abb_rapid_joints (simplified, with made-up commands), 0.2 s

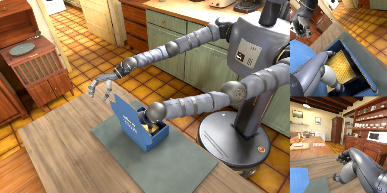R joints 72 17 -49 49 26 -35 64, 867 -162 158, 57 40 -71, 81 -39 43, 42, tips 15 18 124, 21 75 125, 4 76 125, -12 76 122, -27 78 109. L joints 81 -4 -35 15 64 -76 -65, 724 40 43, 3 4 -100, -28 96 3, 96, tips 3 3 123, 24 -117 117, 4 -115 119, -15 -114 116, -28 -105 102. Torso joints 572. Base. Camera 902 574 766, -26 -69 -68, -90 42 -9
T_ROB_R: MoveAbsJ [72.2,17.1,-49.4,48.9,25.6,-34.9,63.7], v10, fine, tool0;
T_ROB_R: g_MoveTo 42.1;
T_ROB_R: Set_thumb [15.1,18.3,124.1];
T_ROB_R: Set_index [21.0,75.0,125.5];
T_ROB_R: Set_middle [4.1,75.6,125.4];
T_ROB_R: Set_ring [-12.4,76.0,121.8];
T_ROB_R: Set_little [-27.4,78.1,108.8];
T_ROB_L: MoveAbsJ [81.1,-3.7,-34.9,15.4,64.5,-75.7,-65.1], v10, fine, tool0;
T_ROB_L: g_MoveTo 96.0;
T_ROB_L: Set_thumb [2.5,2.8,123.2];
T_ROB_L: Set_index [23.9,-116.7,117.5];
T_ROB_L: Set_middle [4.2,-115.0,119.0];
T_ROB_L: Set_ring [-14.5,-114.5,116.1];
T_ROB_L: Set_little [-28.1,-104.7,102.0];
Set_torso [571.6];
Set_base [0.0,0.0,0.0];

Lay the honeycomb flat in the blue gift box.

T_ROB_R: MoveAbsJ [72.2,17.1,-49.3,49.1,25.6,-35.0,63.8], v10, fine, tool0;
T_ROB_R: g_MoveTo 42.2;
T_ROB_R: Set_thumb [15.2,18.7,124.3];
T_ROB_R: Set_index [21.0,74.4,125.5];
T_ROB_R: Set_ring [-12.5,75.6,121.7];
T_ROB_R: Set_little [-27.5,77.5,108.7];
T_ROB_L: MoveAbsJ [80.9,-3.5,-34.9,16.2,64.5,-75.9,-64.8], v20, fine, tool0;
T_ROB_L: Set_thumb [-1.5,12.8,120.2];
T_ROB_L: Set_index [24.9,-127.7,111.5];
T_ROB_L: Set_middle [4.2,-121.0,119.0];
T_ROB_L: Set_ring [-15.5,-123.5,113.1];
T_ROB_L: Set_little [-30.1,-110.7,98.0];
